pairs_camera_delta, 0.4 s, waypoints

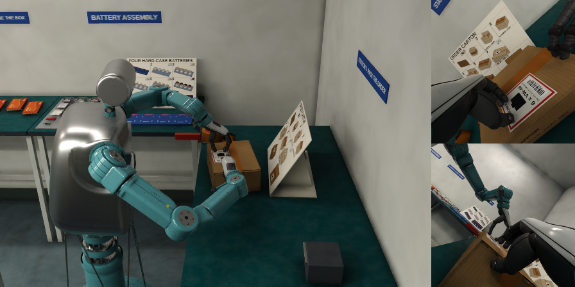R 40 110 1919, -8 28 96, -9 -96 27, 36, tips 15 21 124, 21 72 125, 4 72 125. L 18 24 2073, 1 90 45, -99 7 -10, 26, tips 14 -27 124, 21 -68 125, 4 -68 125. Base. Camera 1066, -1 -90 -45

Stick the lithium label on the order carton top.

R: position x=+0 y=+0 z=+1 rotation rx=+0.1 ry=-0.1 rz=+0.0 grip=-1 thumb thumb_x=+0 thumb_y=+1 thumb_z=+0 middle middle_x=+0 middle_y=+0 middle_z=+0 | L: position x=+4 y=+21 z=-33 rotation rx=+0.0 ry=+0.1 rz=+0.2 grip=+2 thumb thumb_x=+1 thumb_y=+2 thumb_z=+0 index index_x=+0 index_y=+0 index_z=+0 middle middle_x=+0 middle_y=-1 middle_z=+1 | base forward=+0 left=+0 turn_left=+0.0
